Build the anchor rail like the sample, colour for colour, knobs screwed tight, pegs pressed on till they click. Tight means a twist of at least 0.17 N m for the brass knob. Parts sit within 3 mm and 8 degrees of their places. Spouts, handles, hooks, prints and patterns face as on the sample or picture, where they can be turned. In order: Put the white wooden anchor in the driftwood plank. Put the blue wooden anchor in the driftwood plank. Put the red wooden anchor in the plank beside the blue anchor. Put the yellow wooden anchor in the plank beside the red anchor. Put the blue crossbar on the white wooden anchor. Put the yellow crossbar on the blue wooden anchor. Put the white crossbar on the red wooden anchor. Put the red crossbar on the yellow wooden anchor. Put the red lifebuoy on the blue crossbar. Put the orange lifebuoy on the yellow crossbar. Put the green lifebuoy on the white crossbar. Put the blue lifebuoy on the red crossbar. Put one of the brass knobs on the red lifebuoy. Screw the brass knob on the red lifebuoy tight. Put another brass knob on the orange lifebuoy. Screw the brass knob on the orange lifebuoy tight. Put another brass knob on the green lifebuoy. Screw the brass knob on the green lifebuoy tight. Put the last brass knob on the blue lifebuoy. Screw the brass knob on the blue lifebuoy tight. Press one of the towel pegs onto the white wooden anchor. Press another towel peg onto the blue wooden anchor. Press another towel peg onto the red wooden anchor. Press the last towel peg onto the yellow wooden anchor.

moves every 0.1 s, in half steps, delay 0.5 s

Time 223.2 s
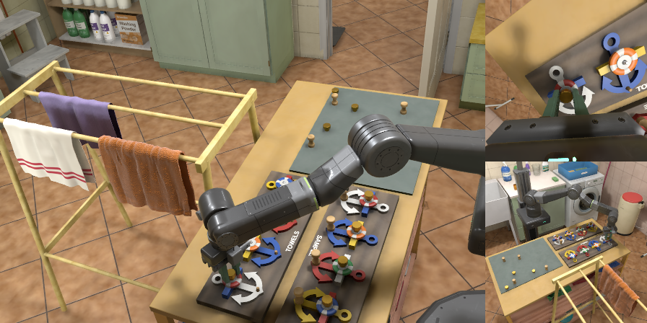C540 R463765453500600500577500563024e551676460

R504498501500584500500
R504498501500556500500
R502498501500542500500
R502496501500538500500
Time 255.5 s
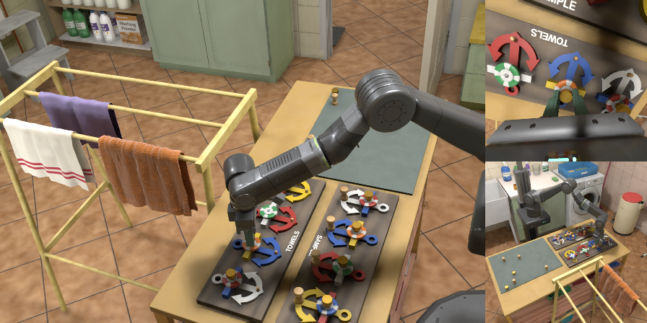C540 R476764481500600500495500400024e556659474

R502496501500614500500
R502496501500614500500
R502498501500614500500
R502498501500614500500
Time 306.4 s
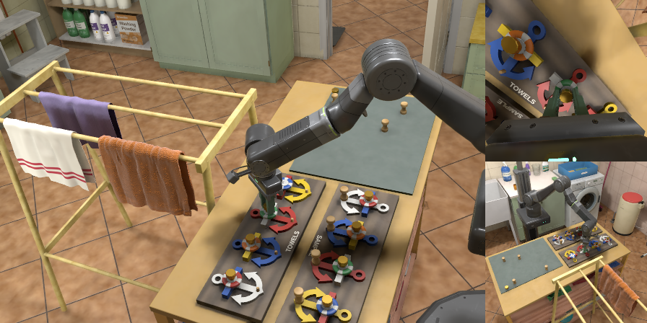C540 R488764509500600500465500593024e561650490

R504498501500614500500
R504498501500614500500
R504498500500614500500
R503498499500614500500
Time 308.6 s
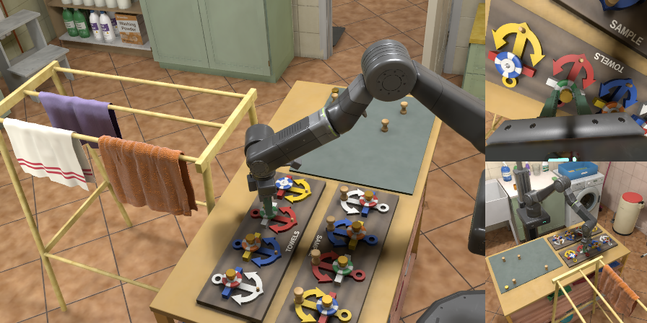C540 R488765509500600500512500401031e561651490

R502498501500386500500
R503498499500386500500
R503498499500386500500
R504498501500386500500
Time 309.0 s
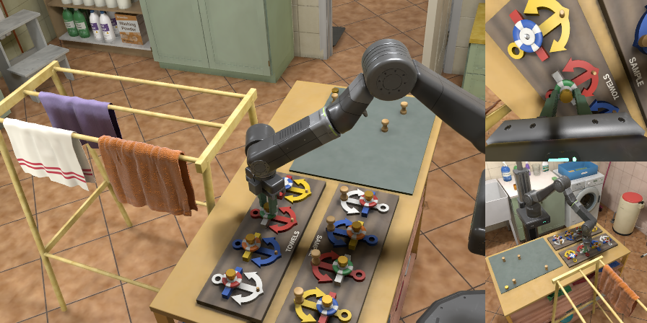C540 R488765509500600500570500429031e561651490

R502498501500386500500
R502498501500386500500
R502498501500386500500
R504498501500386500500
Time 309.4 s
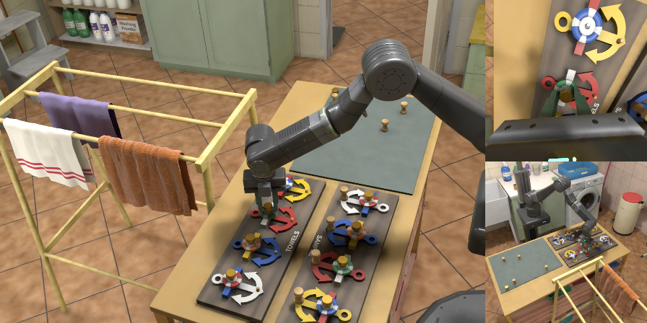C540 R488765509500600500600500506031e561651490

R504498501500386500500
R502498501500386500500
R502498501500386500500
R502498501500386500500
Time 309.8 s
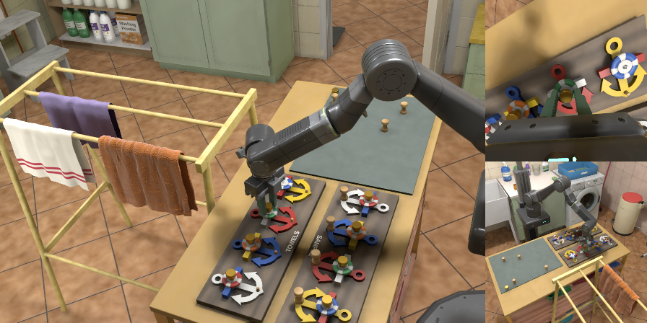C540 R488765509500600500562500579031e561651490

R502498501500386500500
R502498501500386500500
R502498501500386500500
R504498501500386500500
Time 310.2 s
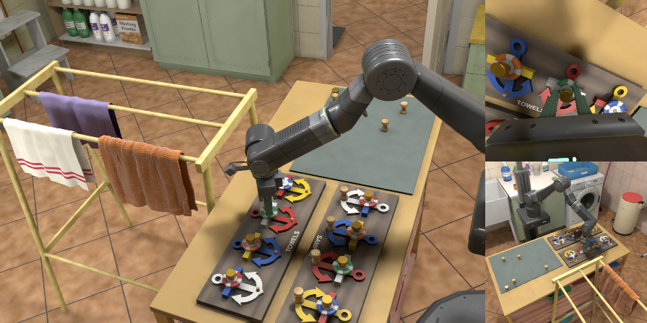C540 R488765509500600500481500598031e561651490

R504498501500386500500
R502498501500386500500
R502498501499386502500
R503498499499386502500
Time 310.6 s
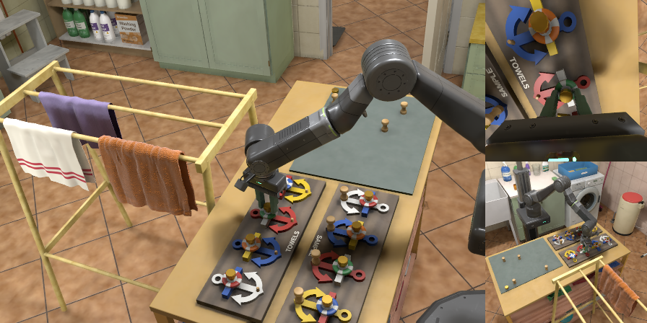C540 R488765509500600500414500551031e561651490

R502498501500386500500
R502498501500386500500
R502498501500394500488
R504498501500432500500
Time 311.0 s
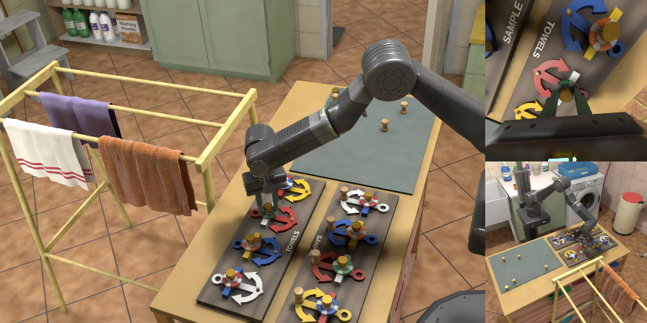C540 R488765509500600500405500469031e561651490

hold
hold
hold
hold
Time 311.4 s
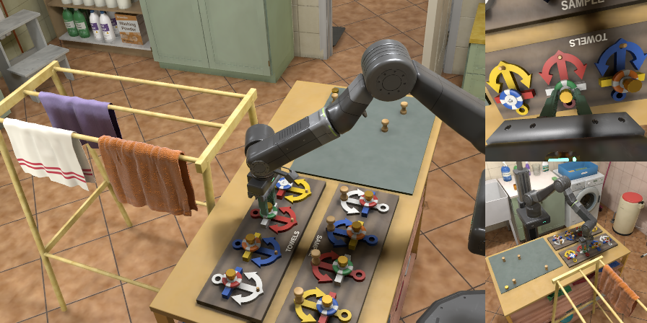C540 R488765509500600500460500408031e561651490

R502498501500546500500
R502498501500594500500
R502498501500614500500
R502498501500614500500
R504498501500614500500
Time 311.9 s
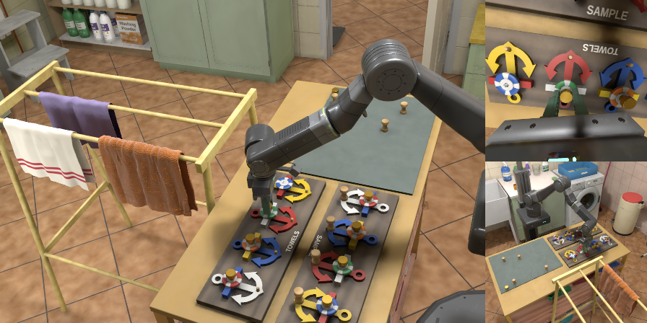C540 R488765509500600500479500402024e561651490

R504498501500614500500
R504498501500614500500
R504498501500614500500
R504498501500614500500
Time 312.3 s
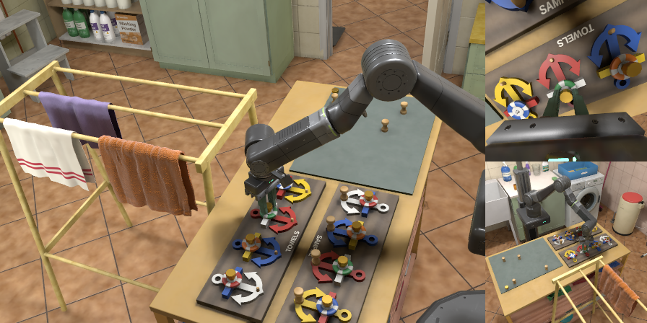C540 R488765509500600500424500436024e561651490

R504498501500614500500
R504498501500614500500
R504498501500614500500
R504498501500614500500
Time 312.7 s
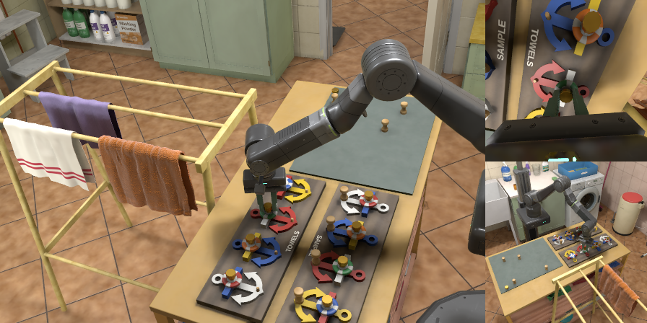C540 R488765509500600500401500515024e561651490

R504498501500614500500
R504498501500614500500
R504498501500614500500
R504498501500614500500
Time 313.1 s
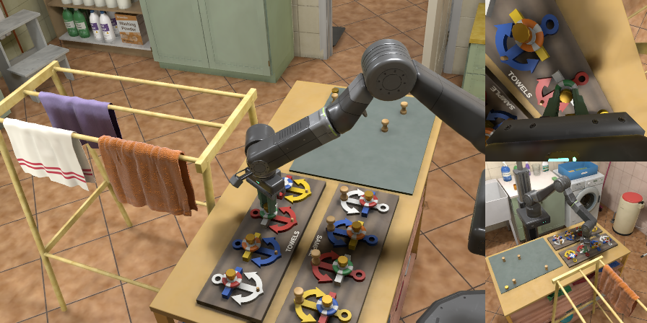C540 R488765509500600500446500584024e561651490

R504498501500614500500
R504498501500614500500
R504498501500614500500
R504498501500614500500
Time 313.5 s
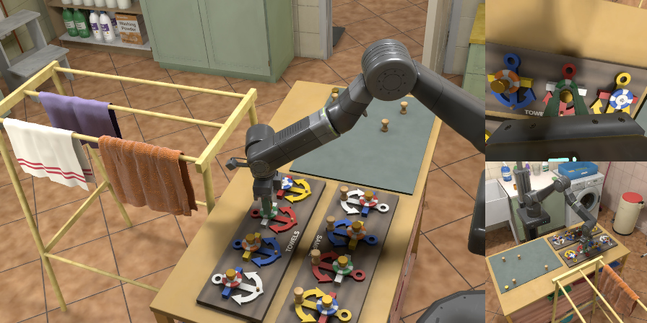C540 R488765509500600500527500596024e561650490

R504498501500614500500
R504498501500614500500
R502498501500614500500
R502498501500614500500
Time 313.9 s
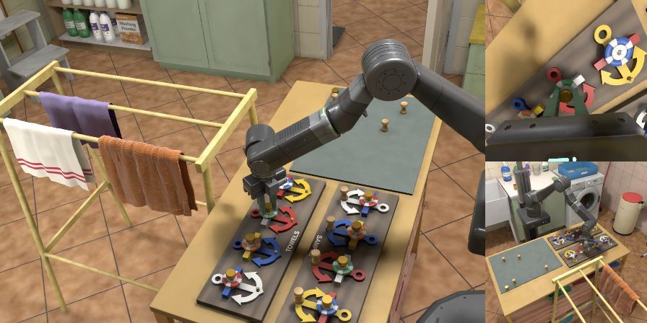C540 R488765509500600500590500543024e561651490

R502498501500614500500
R502498501500614500500
R502498501499606502510
R502498501499568502507
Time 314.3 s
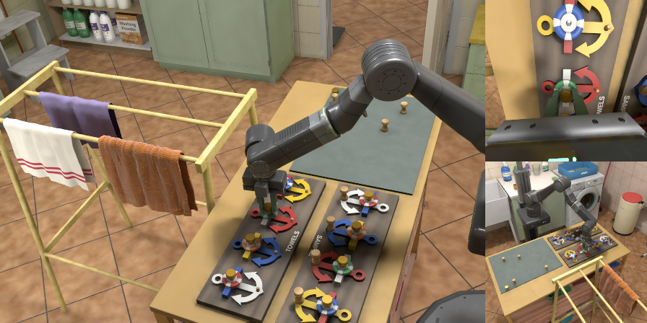C540 R488765509500600500592500460024e561651490

R504498501500526500500
hold
hold
hold
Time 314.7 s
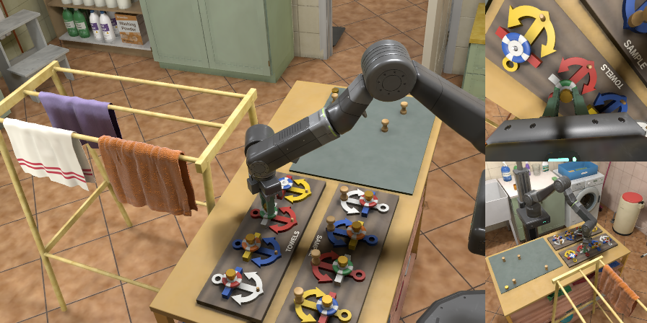C540 R488765509500600500532500405025e560651490

hold
hold
R502498501500452500500
R502498501500404500500
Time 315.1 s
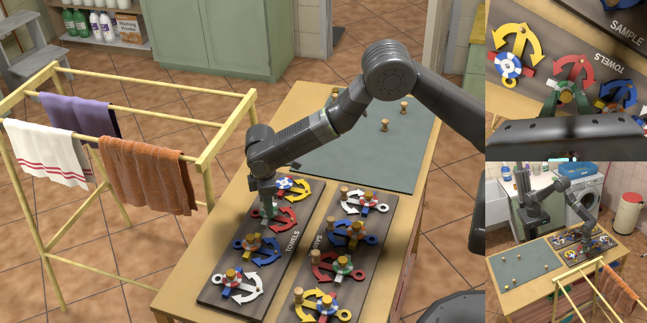C540 R488765509500600500512500401031e561651490

R502498501500384500500
R502498501500384500500
R502498501500384500500
R503500499500382500500
R504500500500382500500
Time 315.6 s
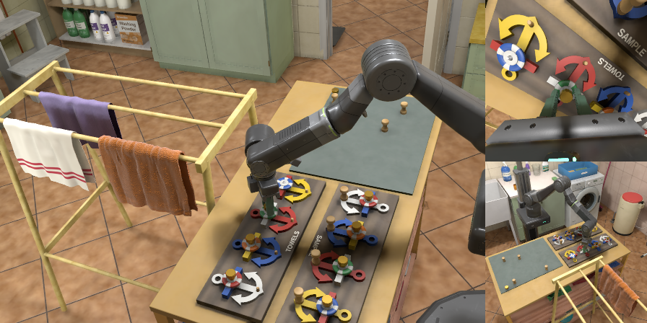C540 R488765509500600500536500407031e561651490

R504498501498382499500
R501496503498384499500
R502498501500392500482
R503498499500432500500
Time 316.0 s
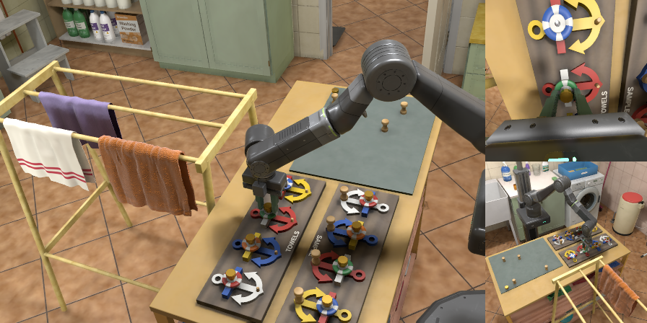C540 R488765509500600500594500467031e560651490

R502498501500474500500
hold
hold
hold
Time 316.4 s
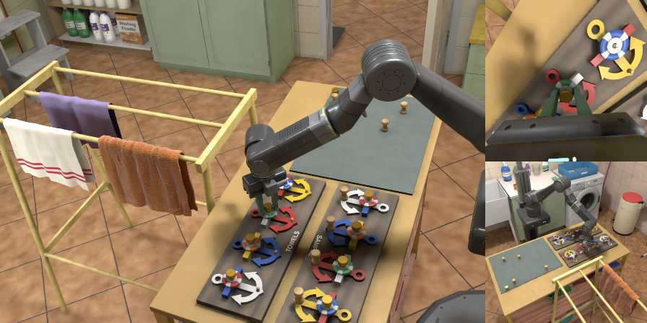C540 R488765509500600500586500550031e560651490

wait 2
R502498501499512502500
R502498501499524502500
R504500501500528500500
R504500501500528500500
R504498501500522500500
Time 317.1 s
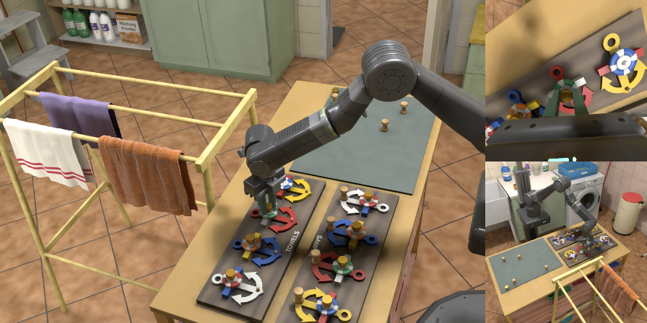C540 R488765509500600500574500567024e560651490

R504498501500514500500
R502498501500496500500
hold
hold
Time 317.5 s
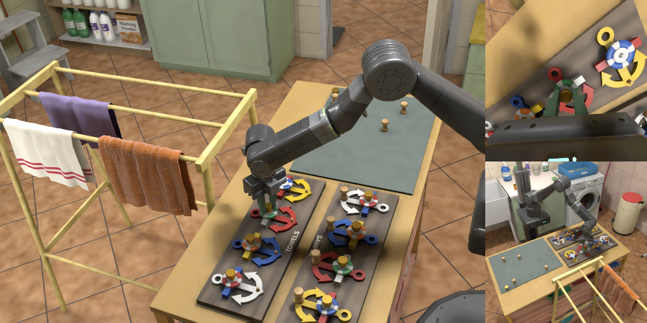C540 R488765509500600500584500555024e561651490

hold
hold
R504498501500522500500
R504498501500544500500
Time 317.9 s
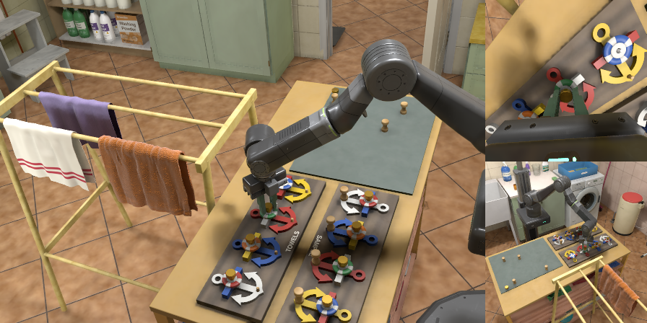C540 R488765509500600500586500551023e561651490

R504498501500556500500
R503498503500556500500
R503498503500536500500
hold
R504498501500504500500
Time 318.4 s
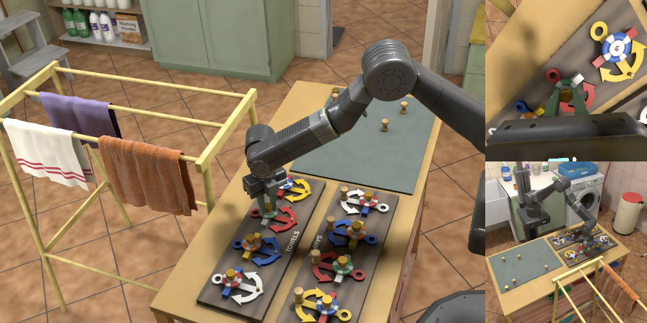C540 R488765509500600500591500542024e561651490

hold
R504498501500502500510
R504498501500502500508
hold
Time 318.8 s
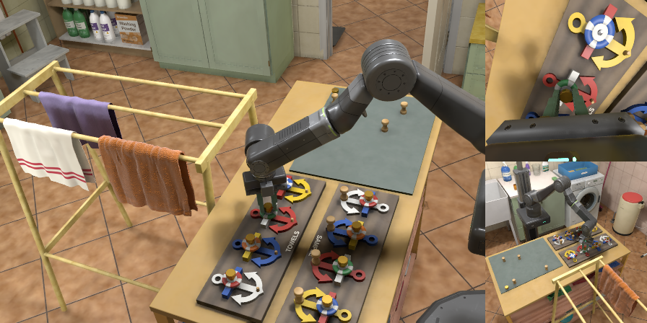C540 R488765509500600500599500513024e561651490

hold
R502496501
R500482500
R502464501
R507448509499496502500
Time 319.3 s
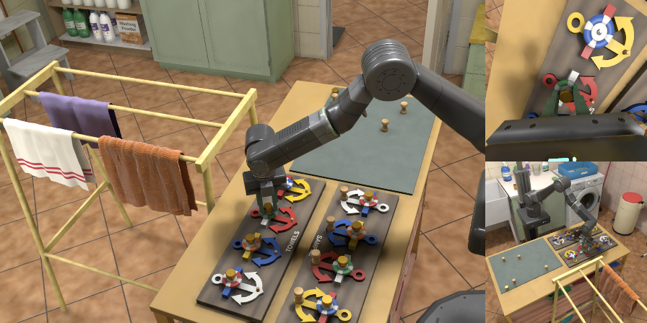C540 R488765509500600500599500513034e561651490

R515446523500492500504
R528454556500482500500
R541470587500470500500
R553484613500462500500
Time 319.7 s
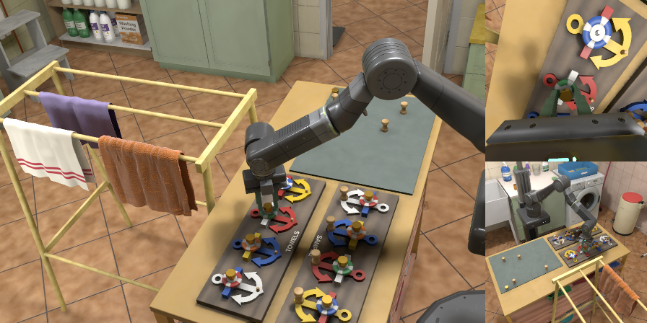C540 R488762509500600500599500512032e561650490

R558494621500460500500
R559500624500458500500
R559498624502458501500
R559498624502458501500
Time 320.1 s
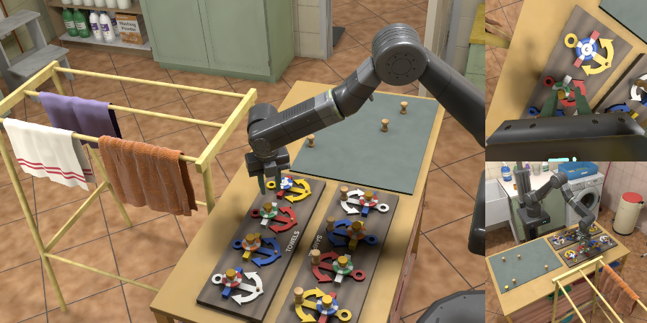C540 R492752518500600500598500522036e566644493

R560498622500458500500
R558500621501458498500
R557500623503458499500
R557498623502456501500
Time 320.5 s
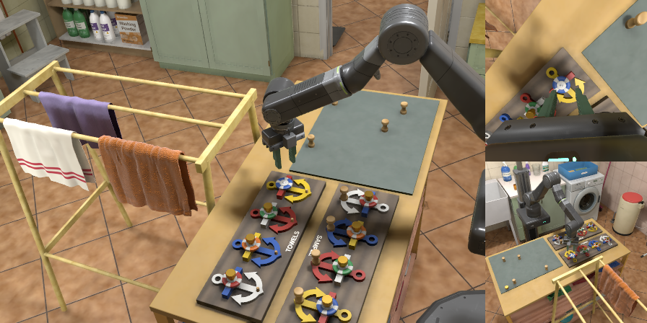C540 R505752543500600499586501550036e571640506

R560498622500456500500
R560498622500458500500
R558500621502458501500
R557498623502458501500
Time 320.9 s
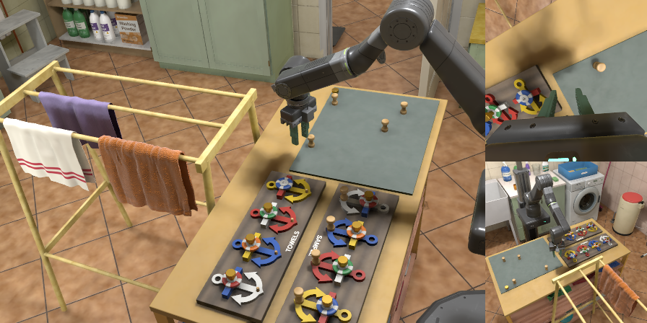C540 R517752570500600500567500574036e577640520

R558498621503458499500
R558498621503458499500
R556500621502458501500
R556500621500458500500
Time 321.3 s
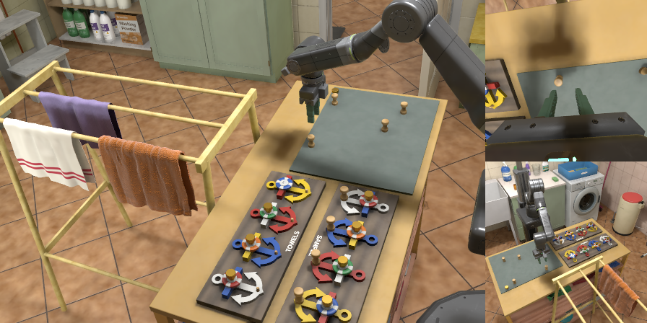C540 R530752597499600499540501592036e582644535

R557500619500458500500
R553506611502460501500
R548514598502466501500
R532524566502476501500
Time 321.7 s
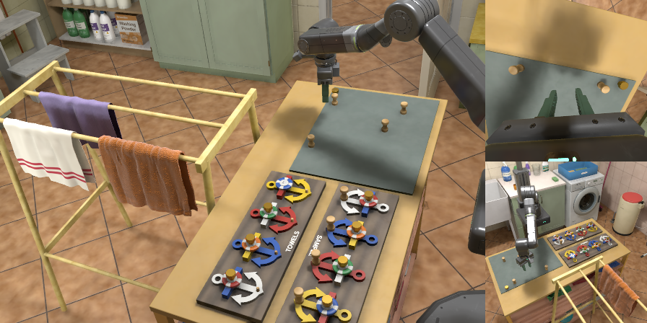C540 R543752623500600500509500600036e587652550

R517530534502488501500
R505518509503494499500
R503504499
hold
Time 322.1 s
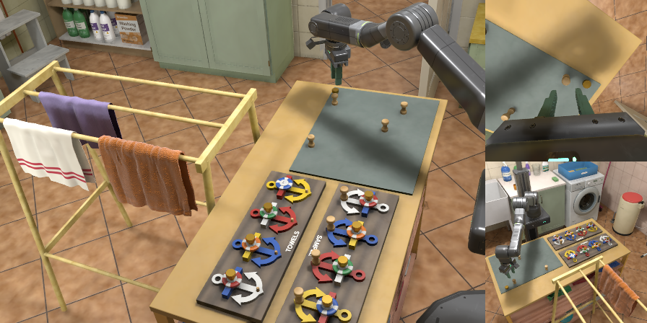C540 R555753649499600499479501598036e592667566

hold
R501498498
hold
B503498500
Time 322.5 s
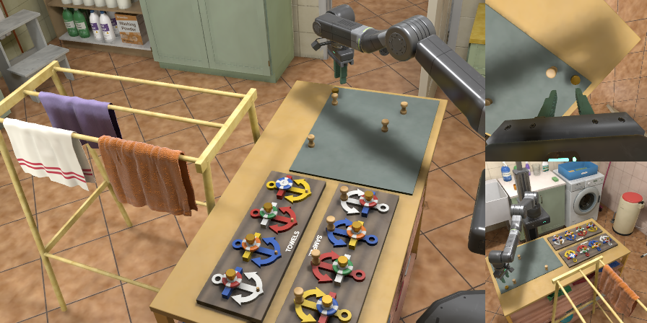C540 R558758656500600500470500595036e594679572

B510493500
B515489500
B513490500
hold
hold
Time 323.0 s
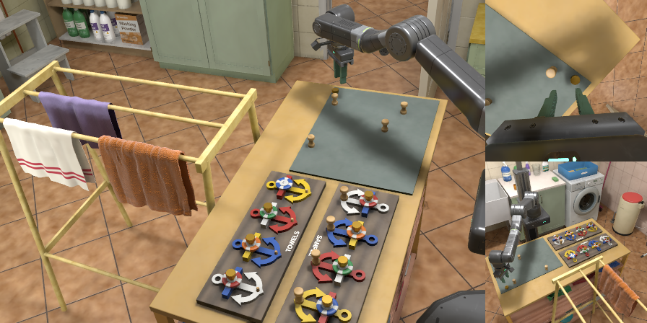C540 R558758656500600500470500596036e594679572

hold
hold
hold
hold
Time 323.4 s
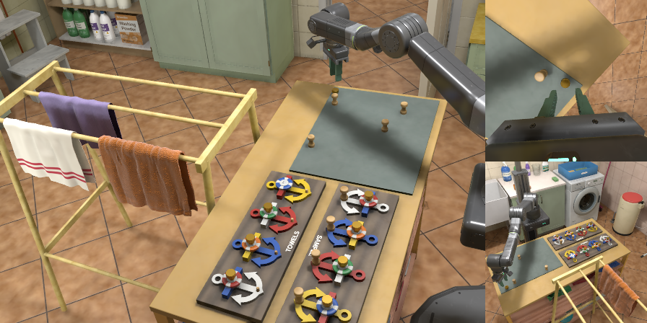C540 R555759662500600500470500596036e591679577

hold
R501506496
R499518497
R499526497
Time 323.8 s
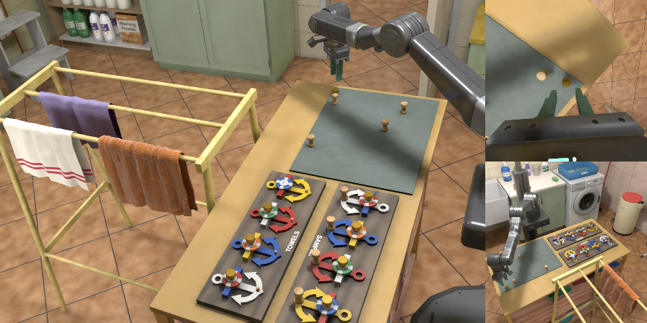C540 R556758661500600500470500596036e591678577

R499526497
R501520498
R501512498
hold
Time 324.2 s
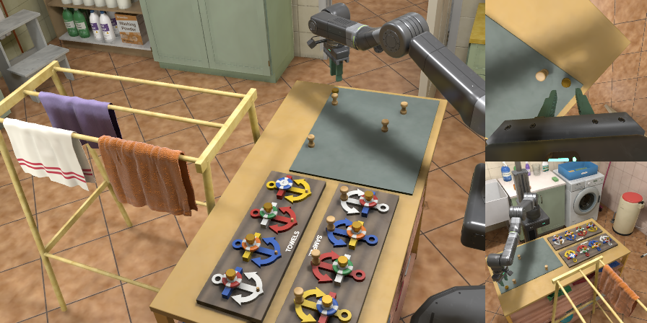C540 R556759661500600500470500596036e591679577

R501498496
hold
hold
hold
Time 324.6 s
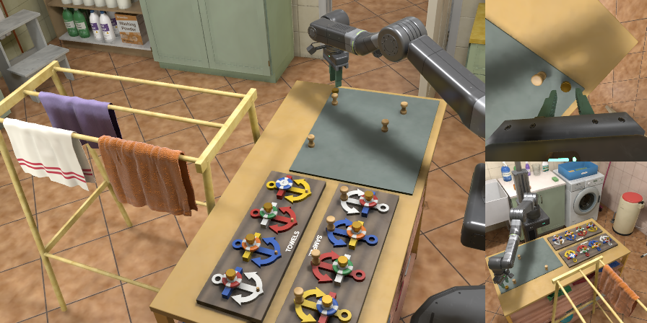C540 R555764661500600500470500596036e590682578

hold
R500498494
hold
R500496494
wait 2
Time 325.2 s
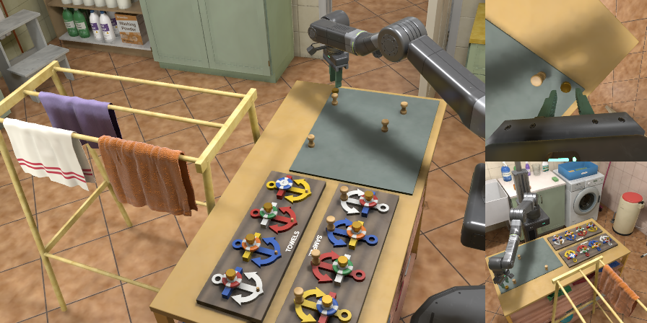C540 R555765661500600500470500596036e590682578

R501508498
R503520499
R503532499
R501534498
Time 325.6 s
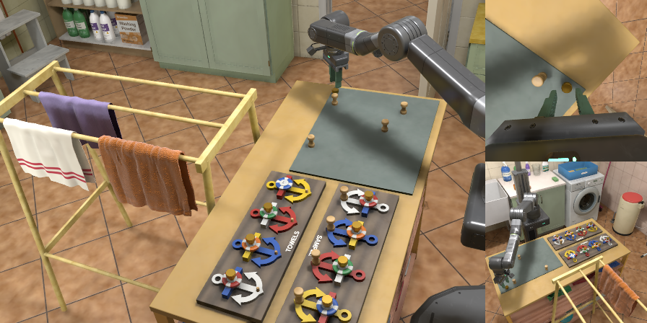C540 R555765661500600500470500596036e590681578

R501530498
R501520498
R501508498
R501502496
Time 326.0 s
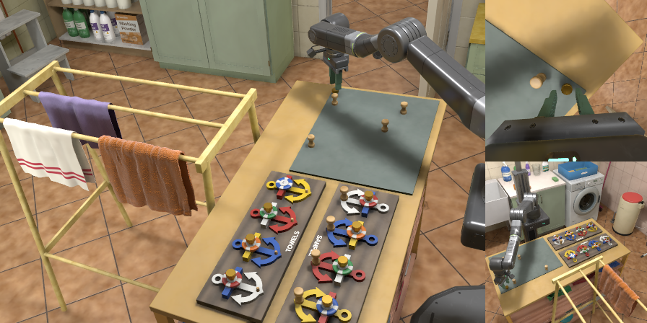C540 R555768661500600500470500596036e590683578

hold
R501498496500500500483
hold
hold
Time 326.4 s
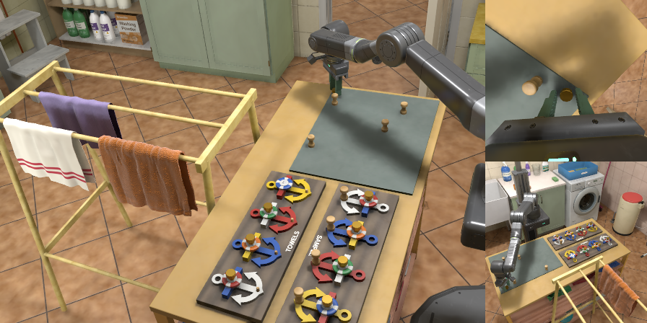C540 R555774661500600500470500596036e589687579

hold
hold
R501496498
hold
hold
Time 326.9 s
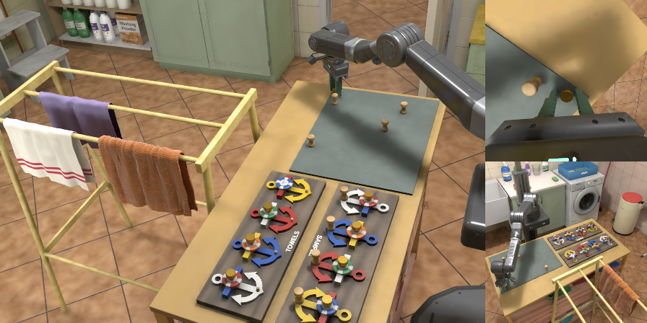C540 R555774661500600500470500596036e589687579

hold
R501482496
R500464496
R496438488500494500500
R491422473500486500500
R481422445500472500500
R469436419500456500500
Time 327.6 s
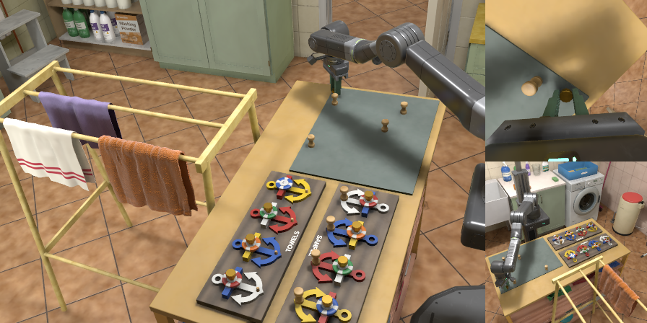C540 R555774661500600500470500596024e589687579

R458462398500444500500
R455482386500436500500
R452494380500434500500
R452496382500434500500
